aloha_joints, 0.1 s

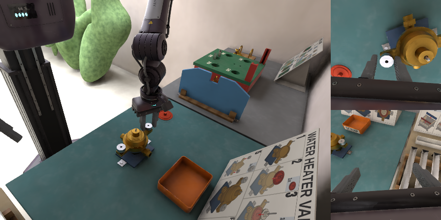R joints -22 127 -44 144 39 -18 -103, 385 -270 193, 74 30 -60, 42 -91 5, 110. L joints 103 21 -129 93 -56 10 -42, 491 120 86, 0 0 -100, -38 -93 0, 35. Torso joints 745. Base. Camera 799 -279 548, -42 68 -61, 80 59 11
[1.790, 0.375, -2.247, 1.615, -0.971, 0.178, -0.732, 0.32, -0.387, 2.218, -0.766, 2.510, 0.688, -0.316, -1.796, 1.00, 0.745, 0.000, 0.000, 0.000]

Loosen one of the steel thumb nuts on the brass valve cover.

[1.794, 0.376, -2.247, 1.619, -0.969, 0.180, -1.202, 0.32, -0.385, 2.222, -0.768, 2.512, 0.689, -0.315, -1.794, 1.00, 0.744, 0.000, 0.000, 0.000]
